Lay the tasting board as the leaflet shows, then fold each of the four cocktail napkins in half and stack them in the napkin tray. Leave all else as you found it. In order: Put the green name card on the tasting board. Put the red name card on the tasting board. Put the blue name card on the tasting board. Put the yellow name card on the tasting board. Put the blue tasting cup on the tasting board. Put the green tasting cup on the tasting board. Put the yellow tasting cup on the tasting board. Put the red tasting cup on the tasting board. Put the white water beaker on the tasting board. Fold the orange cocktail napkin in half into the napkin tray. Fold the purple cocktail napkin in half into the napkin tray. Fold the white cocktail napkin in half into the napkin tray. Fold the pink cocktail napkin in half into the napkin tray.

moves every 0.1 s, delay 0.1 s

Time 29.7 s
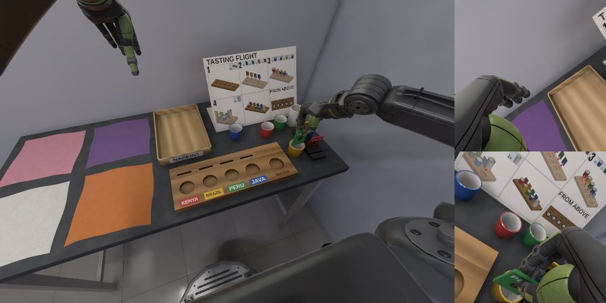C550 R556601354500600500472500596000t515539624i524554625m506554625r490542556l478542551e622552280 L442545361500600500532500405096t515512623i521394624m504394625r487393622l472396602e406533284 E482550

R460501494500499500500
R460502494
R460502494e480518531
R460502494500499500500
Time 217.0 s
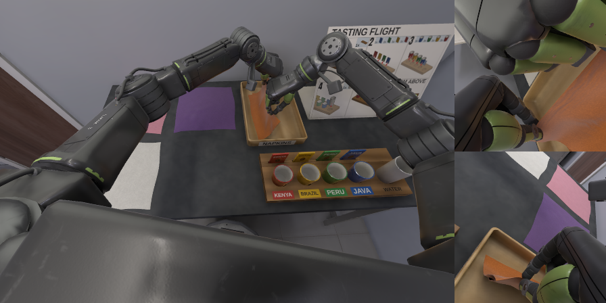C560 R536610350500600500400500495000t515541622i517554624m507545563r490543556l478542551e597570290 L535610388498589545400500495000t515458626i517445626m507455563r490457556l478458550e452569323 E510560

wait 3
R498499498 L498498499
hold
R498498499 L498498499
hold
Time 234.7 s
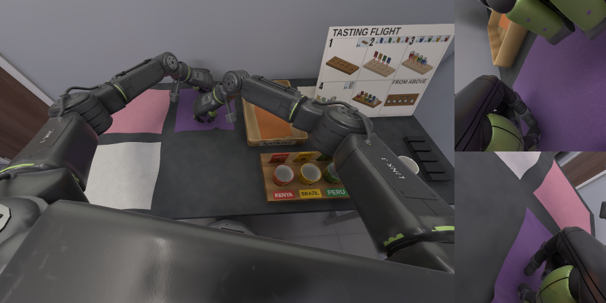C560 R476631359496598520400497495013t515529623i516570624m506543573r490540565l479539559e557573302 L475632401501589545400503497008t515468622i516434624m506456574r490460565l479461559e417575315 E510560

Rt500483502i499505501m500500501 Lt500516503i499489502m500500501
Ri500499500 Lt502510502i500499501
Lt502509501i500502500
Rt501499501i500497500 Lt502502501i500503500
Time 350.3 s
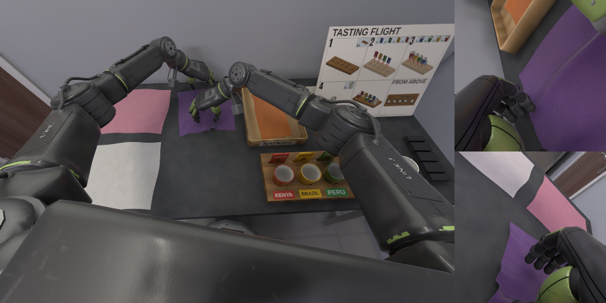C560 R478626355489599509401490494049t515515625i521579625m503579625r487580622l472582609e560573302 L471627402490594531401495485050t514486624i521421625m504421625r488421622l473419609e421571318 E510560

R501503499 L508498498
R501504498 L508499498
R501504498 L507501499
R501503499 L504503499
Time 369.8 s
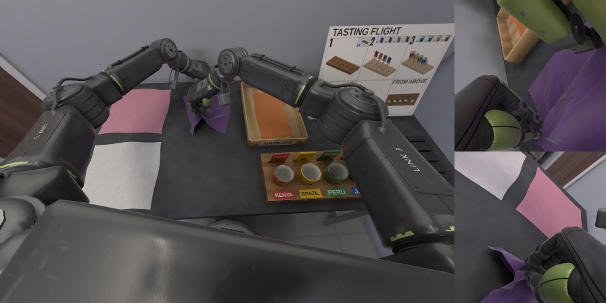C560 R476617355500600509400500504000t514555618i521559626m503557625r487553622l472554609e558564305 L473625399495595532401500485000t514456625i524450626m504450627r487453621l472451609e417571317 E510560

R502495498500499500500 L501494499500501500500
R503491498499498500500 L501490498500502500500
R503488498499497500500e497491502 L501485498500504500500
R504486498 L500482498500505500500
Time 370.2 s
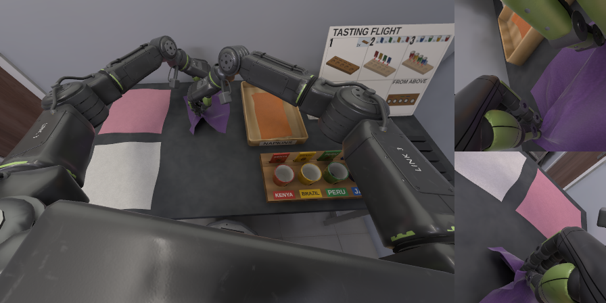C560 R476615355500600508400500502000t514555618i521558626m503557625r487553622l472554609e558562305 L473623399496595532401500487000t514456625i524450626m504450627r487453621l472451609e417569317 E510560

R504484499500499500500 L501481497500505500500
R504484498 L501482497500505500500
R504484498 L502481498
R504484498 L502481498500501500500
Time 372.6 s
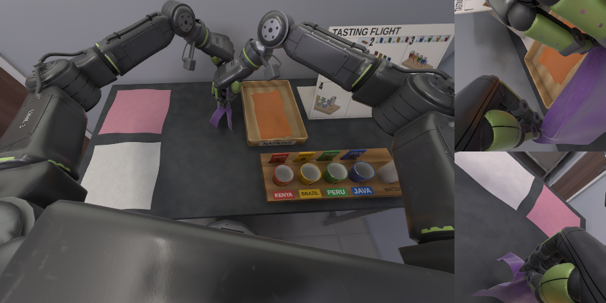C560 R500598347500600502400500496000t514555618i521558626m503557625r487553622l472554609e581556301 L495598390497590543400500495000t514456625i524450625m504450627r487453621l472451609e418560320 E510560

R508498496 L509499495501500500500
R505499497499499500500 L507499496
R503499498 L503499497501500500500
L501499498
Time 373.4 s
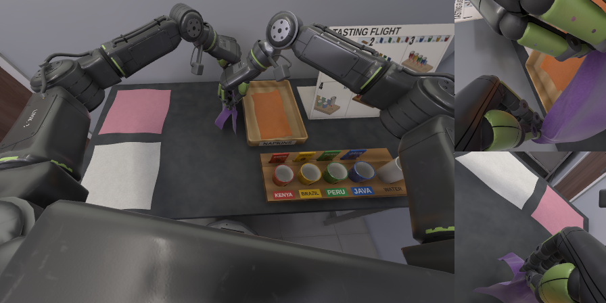C560 R503598346500600500400500495000t514555618i521558626m503557625r487553622l472554609e583556300 L499598389498589545400500495000t514456625i524450625m504450627r487453621l472451609e419560320 E510560

hold
hold
hold
hold
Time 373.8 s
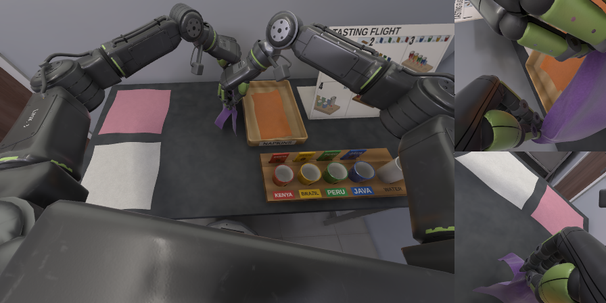C560 R503598346500600500400500495000t514555618i521558626m503557625r487553622l472554609e583556300 L499598389498589545400500495000t514456625i524450625m504450627r487453621l472451609e419560320 E510560

hold
hold
hold
hold
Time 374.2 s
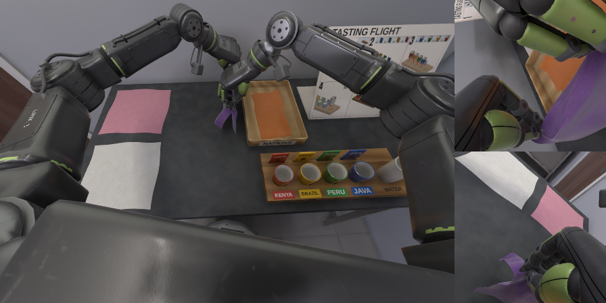C560 R503598346500600500400500495000t514555618i521558626m503557625r487553622l472554609e583556300 L499598389498589545400500495000t514456625i524450625m504450627r487453621l472451609e419560320 E510560

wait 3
R504499498 L504499499
R508500498 L508500498
R512502498 L512501498
R514502498 L514502498
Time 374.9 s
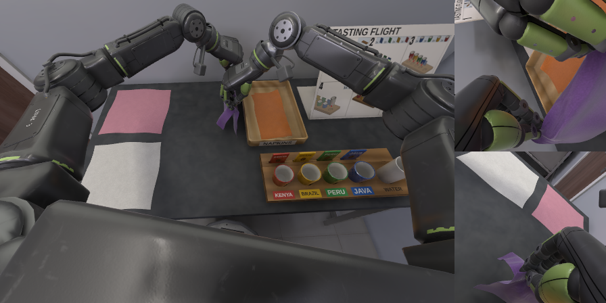C560 R505598346500600501400500495000t514555618i521558626m503557625r487553622l472554609e585557299 L502598389498589545400500495000t514456625i524450625m504450627r487453621l472451609e421561321 E510560

R515502498 L515502498
R515502497 L515502497
R515503497 L514502498e511498503
R514502498 L514502498
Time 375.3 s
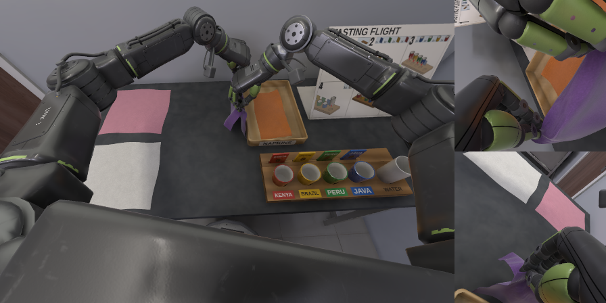C560 R512600345500600501400500495000t514555618i521558626m503557625r487553622l472554609e589558297 L508600388498589545400500495000t514456625i524450625m504450627r487453621l472451609e426561322 E510560

R515502499 L514501499
R515502499 L515502498
R514502499e507500496 L514502499
R514502499e507498496 L514502499
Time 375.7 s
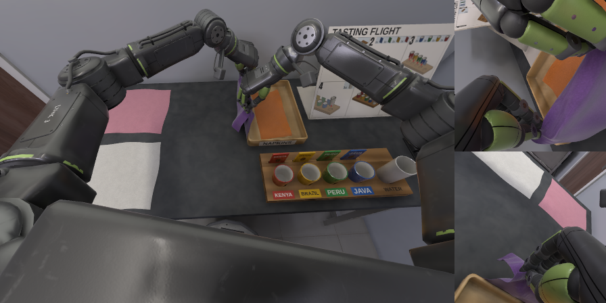C560 R518601345500600500400500495000t514555618i521558626m503557625r487553622l472554609e593559295 L514601388498589545400500495000t514456625i524450625m504450627r487453621l472451609e431561323 E510560

R515502499 L514502500
R515502500 L514502500
R514503500 L514503499
R514503499 L513503499
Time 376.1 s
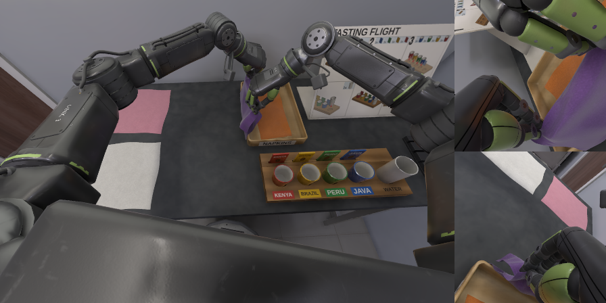C560 R525603346500600501400500495000t514555618i521558626m503557625r487553622l472554609e597559292 L521603389498589545400500495000t514456625i524450625m504450627r487453621l472451609e437561324 E510560

R513503499 L513504499
R513504499 L513504499
R513505500 L513504499
R513505500 L513505499
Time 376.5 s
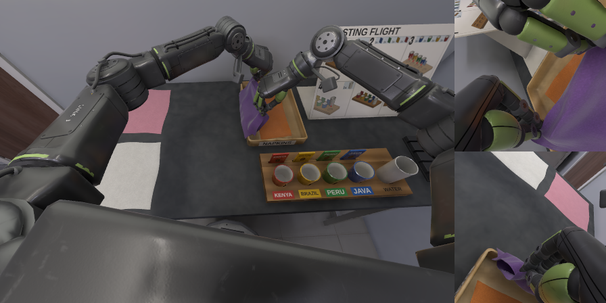C560 R531605346500600501400500495000t514555618i521558626m503557625r487553622l472554609e599561290 L527605389498589545400500495000t514456625i524450625m504450627r487453621l472451609e443562324 E510560

R512506499 L512506500
R512506499 L512505500
R510505499500500499500 L511504499
R509504499 L508503498
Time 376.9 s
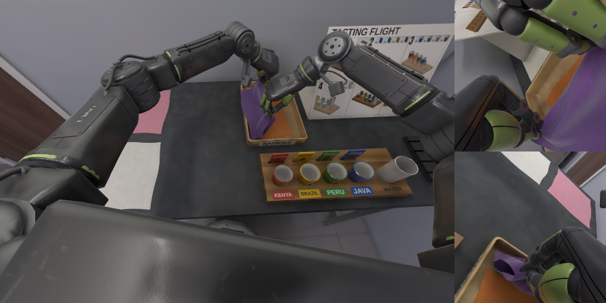C560 R536608346500600501400500495000t514555618i521558626m503557625r487553622l472554609e601562288 L532608390498589545400500495000t514456625i524450625m504450627r487453621l472451609e449564324 E510560

R507503499 L506502499
R504501499 L504501499
R501500499
hold
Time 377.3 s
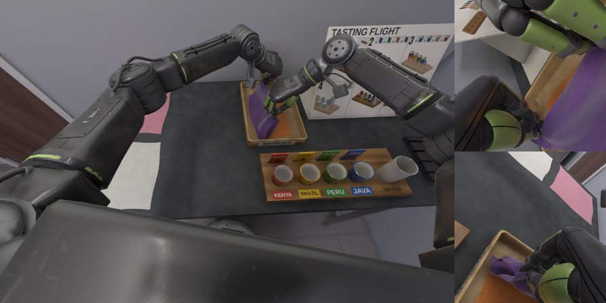C560 R538609346500600501400500495000t514555618i521558626m503557625r487553622l472554609e602563287 L534609389498589545400500495000t514456625i524450625m504450627r487453621l472451609e451564324 E510560

L499499499
hold
hold
hold
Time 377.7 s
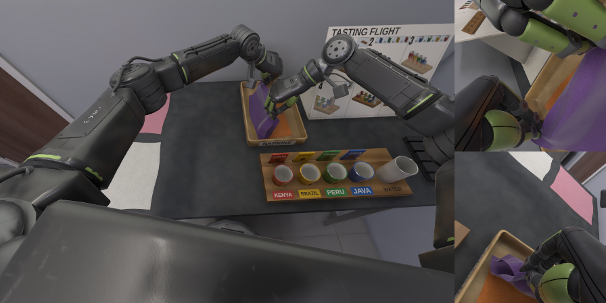C560 R538609346500600500400500495000t514555618i521558626m503557625r487553622l472554609e602563287 L534609390498589545400500495000t514456625i524450625m504450627r487453621l472451609e451564324 E510560

R498499499 L498499499
R497499499
hold
hold
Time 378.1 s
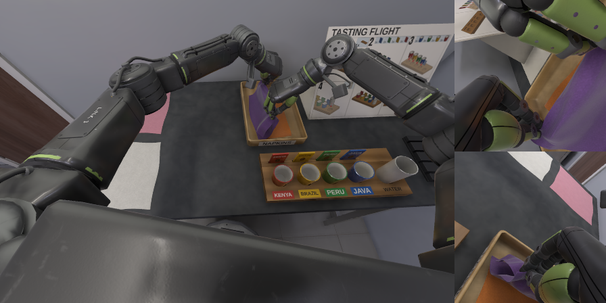C560 R538610346500600501400500495000t514555618i521558626m503557625r487553622l472554609e602563287 L534609390498589545400500495000t514456625i524450625m504450627r487453621l472451609e451564324 E510560

hold
hold
hold
hold
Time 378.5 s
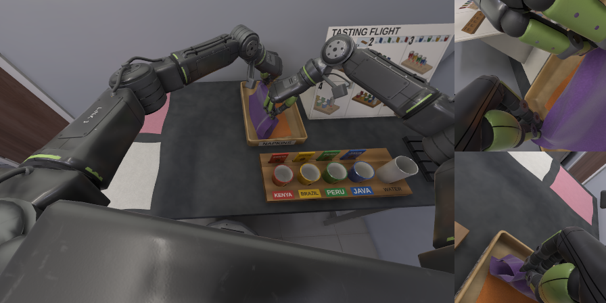C560 R538610346500600501400500495000t514555618i521558626m503557625r487553622l472554609e602563287 L534609390498589545400500495000t514456625i524450625m504450627r487453621l472451609e451564324 E510560

L498498499
hold
hold
hold
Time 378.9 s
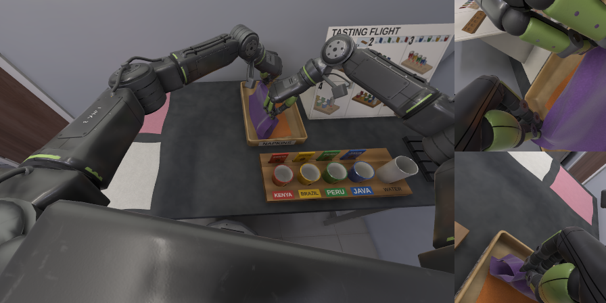C560 R538610346500600501400500495000t514555618i521558626m503557625r487553622l472554609e602563287 L534609390498589545400500495000t514456625i524450625m504450627r487453621l472451609e451564324 E510560

hold
hold
R498500499 L501500498
R497502499 L503501498
R496505500 L505503499
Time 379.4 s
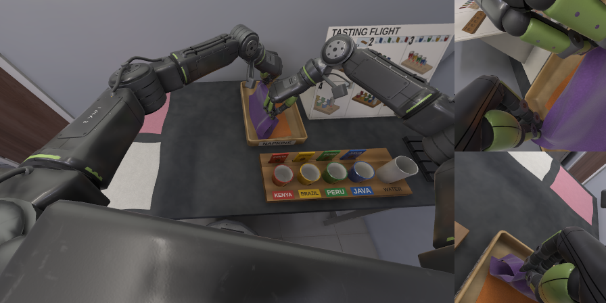C560 R538610346500600501400500495000t514555618i521558626m503557625r487553622l472554609e602563288 L535610390498589545400500495000t514456625i524450625m504450627r487453621l472451609e452564324 E510560

R496506500 L506503499
R498506499 L506503499
R499506499 L506504499
R501506499 L505504499
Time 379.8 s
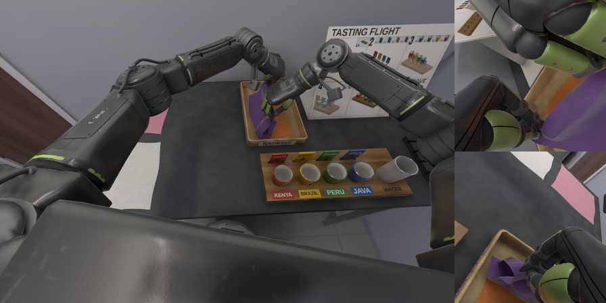C560 R537613346500600500400500495000t514555618i521558626m503557625r487553622l472554609e601565288 L538612390498589545400500495000t514456625i524450625m504450627r487453621l472451609e455565323 E510560

R502506499e500501500 L506504499
R503506499 L506504499
R504505499 L506504499
R504504499 L505504499
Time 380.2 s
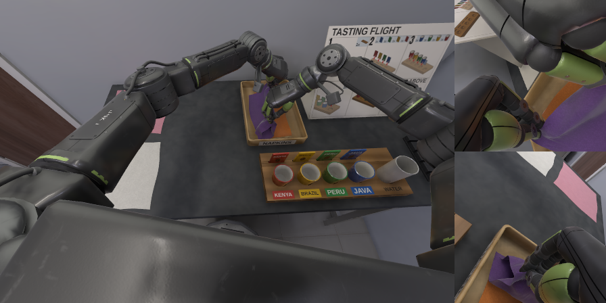C560 R538616347500600501400500495000t514555618i521558626m503557625r487553622l472554609e602565287 L540614390498589545400500495000t514456625i524450625m504450627r487453621l472451609e459566322 E510560

R505504499 L505504499
R504504499 L504504499
R503503499 L503503498
R502502500 L502502498
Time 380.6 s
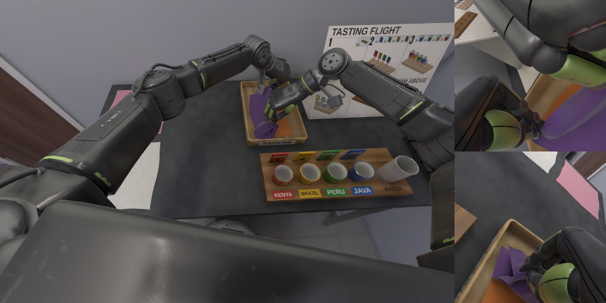C560 R540618347500600501400500495000t514555618i521558626m503557625r487553622l472554609e602566286 L543616390498589545400500495000t514456625i524450625m504450627r487453621l472451609e462567321 E510560

R501501500 L501501499
hold
hold
hold
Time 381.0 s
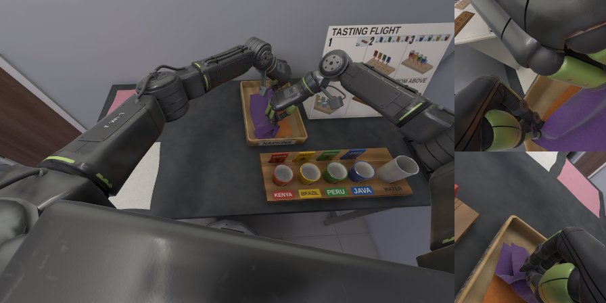C560 R541619347500600501400500495000t514555618i521558626m503557625r487553622l472554609e602566286 L544617390498589545400500495000t514456625i524450625m504450627r487453621l472451609e464567321 E510560

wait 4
R501500499 L499500499
R503501499 L501501499
R504502499 L503503498e507497498
R505503499 L504504498e508497497
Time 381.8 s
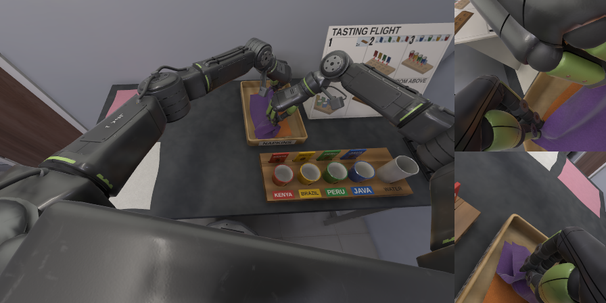C560 R542620347500600501400500495000t514555618i521558626m503557625r487553622l472554609e603567286 L545618390498589545400500495000t514456625i524450625m504450627r487453621l472451609e465567321 E510560

R506504499 L504504499e510499496
R506504500 L504505498e512500497
R506504500 L503505499
R505504500 L503504499
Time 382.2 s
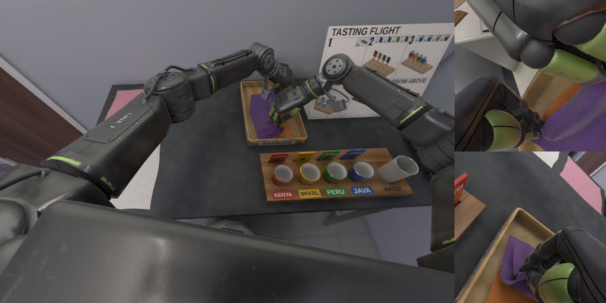C560 R545622347500600501400500495000t514555618i521558626m503557625r487553622l472554609e603568285 L547621390498589545400500495000t514456625i524450625m504450627r487453621l472451609e469566320 E510560

R505504499 L503505498
R504504499 L503505498
R504505499 L502505498
R504505499 L502505498
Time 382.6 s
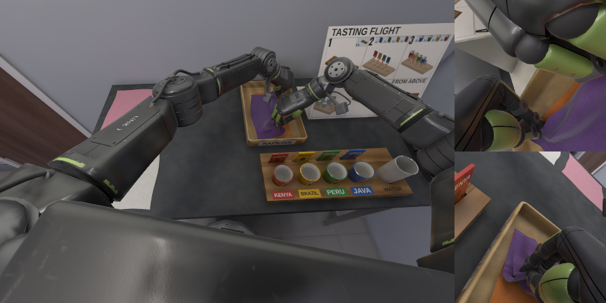C560 R548625347500600501400500495000t514555618i521558626m503557625r487553622l472554609e603569284 L549624391498589545400500495000t514456625i524450625m504450627r487453621l472451609e473568318 E510560

R503505500 L502504498
R502504500 L501503498
R501502499 L500502498
R501501499 L499501498
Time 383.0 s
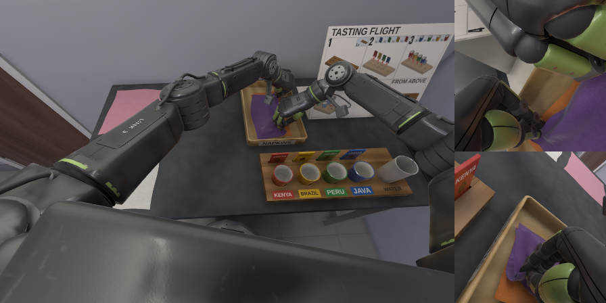C560 R549627348500600500400500495000t514555618i521558626m503557625r487553622l472554609e603570284 L550626391498589545400500495000t514456625i524450625m504450627r487453621l472451609e476568316 E510560

L499500498
hold
hold
hold
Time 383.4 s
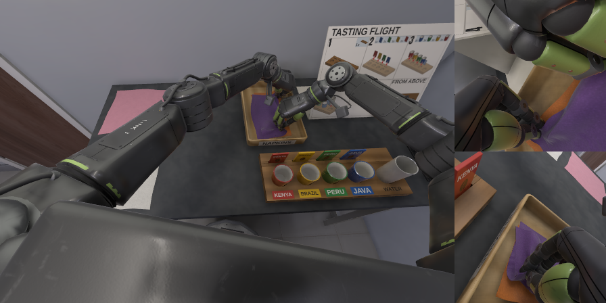C560 R550627348500600501400500495000t514555618i521558626m503557625r487553622l472554609e604570284 L551627391498589545400500495000t514456625i524450625m504450627r487453621l472451609e478568316 E510560

hold
hold
L497498497
hold
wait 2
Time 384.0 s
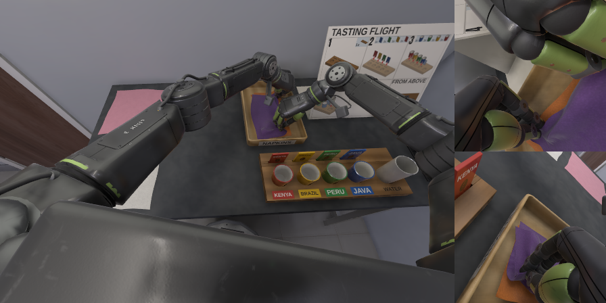C560 R550627348500600501400500495000t514555618i521558626m503557625r487553622l472554609e603570284 L550627391498589545400500495000t514456625i524450625m504450627r487453621l472451609e476569316 E510560

hold
Rt504511494i499484493m501494497r500503500l500502500 Lt503486495i496507497m500503497r500496501l500496501
Rt502491502i499496497m501501499r500508500l500507500 Lt502502499i497496500m500493499r500492500l499490501
Rt501476506i499505499m500506500r500508499l500510500 Lt502513499i498487500m500485500r499481502l500485501
Rt501472507i499506500m501506501r500509500l500509500 Lt504514499i499484500m501488499r500485501l500487500
Rt502474505i499505500m501505500r500506500l500506500 Lt503513499i499487498r500491499l501494499
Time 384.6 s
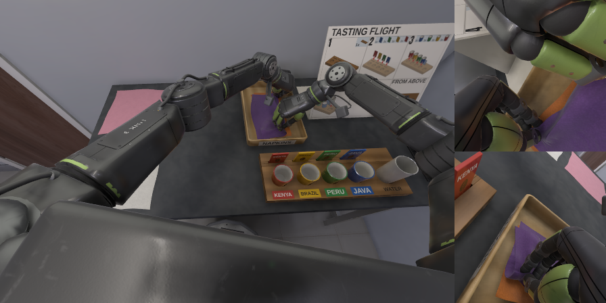C560 R550627348500600501400500495011t514537623i521562625m503562625r487561621l472564609e603570284 L550627391498589545400500495012t515466624i521441626m504437626r487437623l472437610e477569316 E510560

Rt501490501m501502500 Lt500506500i500494499m500498499l501496499
Rt500499500i500501500 Lt500501500i500499500
Rt500503500 Lm500501500
Rt500503500i500499500 Lt500499500
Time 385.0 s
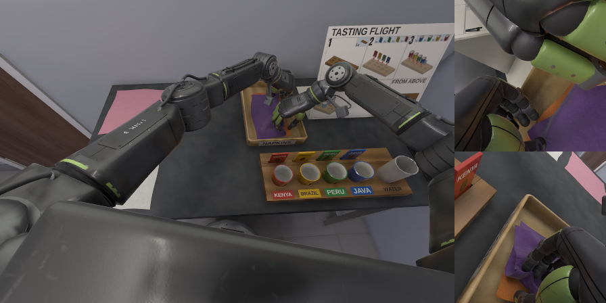C560 R550627348500600501400500495022t515528624i521565625m504565625r487565622l472567609e603570284 L550627391498589545400500495021t516471624i521435625m504435625r487435621l473433609e477569316 E510560

Ri500499500
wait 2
R499494499 L498493498
R500489499 L498488498
R499485499 L497484497
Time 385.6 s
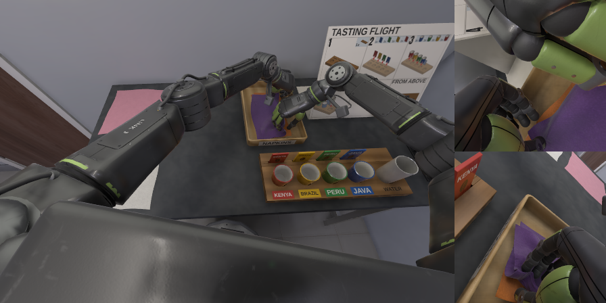C560 R550626348500600501400500495020t515529624i521564625m504564625r487565622l472567609e604569284 L550625391498589545400500495020t515471624i521435625m504436625r487435621l473433609e475568317 E510560

R498483499t500494500i500507500m500506500r500506500l500507500 L495482498t500507500i500494500m500493500r500493500l500494500
R495483499t500492500i500508500m500508500r500508500l500509500 L492481498t500508500i500492500m500492500r500492500l500492500
R492483499i500507500e499491503 L489482498
R489484500e497491505 L486484499
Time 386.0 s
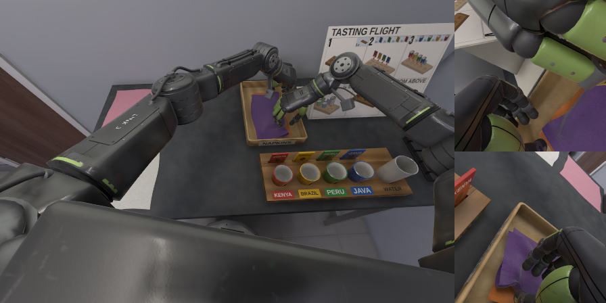C560 R549619348500600501400500495032t515523624i521571625m504571625r487571622l472574609e604566285 L548618390498589545400500495033t515477624i521429625m504429625r487429621l472427609e469565320 E510560

R488485500e496493505 L485485499
R487485500 L485486499
R487485500 L486485499
R487485500 L485484499
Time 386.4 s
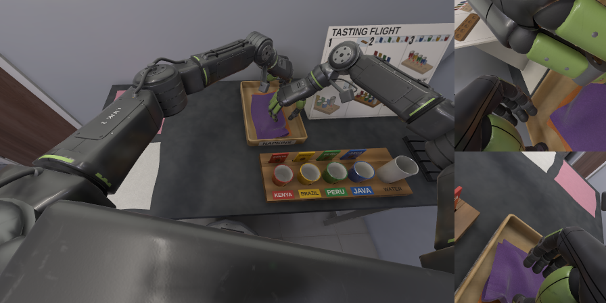C560 R544613348501600500400501495036t515522624i521572625m504572625r487573622l472575609e603563287 L543612391498589545400500495036t515478624i521428625m504428625r487427621l472425609e461563323 E510560

R488486499 L485485499e485490504
R489487499 L487487499e488491503
R490489500 L489489499
R492491500 L492492499
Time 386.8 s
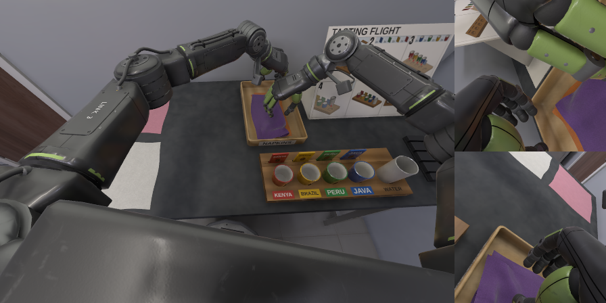C560 R539607348501600501400501495036t515522624i521572625m504572625r487573622l472575609e601561289 L537606391498589545400500495036t515478624i521428625m504428625r487427621l472425609e454559324 E510560

R495494499 L494493499
R497496499 L497496498
L498498499
hold
